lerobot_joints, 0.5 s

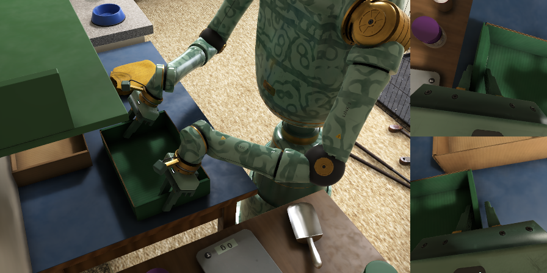R joints 25 16 -38 93 21 -83 -118, 547 -157 30, 65 -6 -75, 0 -100 8, 29. L joints 39 24 -54 89 46 -88 -104, 538 147 23, 48 -1 -88, 2 -100 2, 27. Torso joints 409. Base. Camera 726 806 879, -31 -67 -68, -90 43 -1
{"right_j1.pos": 25.1, "right_j2.pos": 16.1, "right_j3.pos": -37.9, "right_j4.pos": 92.9, "right_j5.pos": 21.0, "right_j6.pos": -82.8, "right_j7.pos": -117.7, "right_grip.pos": 26, "left_j1.pos": 39.0, "left_j2.pos": 24.1, "left_j3.pos": -53.6, "left_j4.pos": 89.4, "left_j5.pos": 46.2, "left_j6.pos": -88.1, "left_j7.pos": -103.6, "left_grip.pos": 25, "t1.pos": 409.5, "forward.pos": 0.0, "left.pos": 0.0, "turn_left.pos": 0.0}

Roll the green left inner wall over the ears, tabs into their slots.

{"right_j1.pos": 24.5, "right_j2.pos": 16.7, "right_j3.pos": -39.0, "right_j4.pos": 91.8, "right_j5.pos": 17.0, "right_j6.pos": -78.9, "right_j7.pos": -116.7, "right_grip.pos": 26, "left_j1.pos": 39.2, "left_j2.pos": 24.6, "left_j3.pos": -53.6, "left_j4.pos": 88.6, "left_j5.pos": 46.2, "left_j6.pos": -88.0, "left_j7.pos": -104.1, "left_grip.pos": 8, "t1.pos": 408.7, "forward.pos": -0.1, "left.pos": 0.1, "turn_left.pos": 0.0}
